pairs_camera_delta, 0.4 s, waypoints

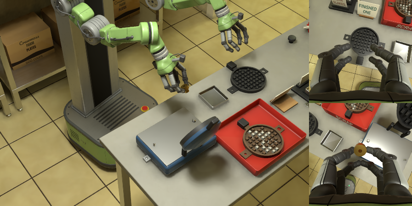R 98 -60 1711, 48 75 46, -40 65 -65, 22, tips 19 -19 146, 18 19 146, -18 6 142, -18 -5 142. L 362 -249 1935, 47 83 30, -64 56 -52, 46, tips 18 31 146, 18 -32 146, -18 -31 146, -18 31 146. Base. Camera 1390, 0 -68 -73

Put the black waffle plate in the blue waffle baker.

R: position x=+0 y=+0 z=+0 grip=-15 thumb thumb_x=+0 thumb_y=+19 thumb_z=-7 index index_x=+2 index_y=-25 index_z=-11 middle middle_x=+0 middle_y=-10 middle_z=-5 ring ring_x=+0 ring_y=+11 ring_z=-5 | L: position x=-6 y=+44 z=+54 rotation rx=+18.2 ry=-7.4 rz=+17.6 grip=-1 thumb thumb_x=+0 thumb_y=+0 thumb_z=+0 index index_x=+0 index_y=+0 index_z=+0 ring ring_x=+0 ring_y=+0 ring_z=+0
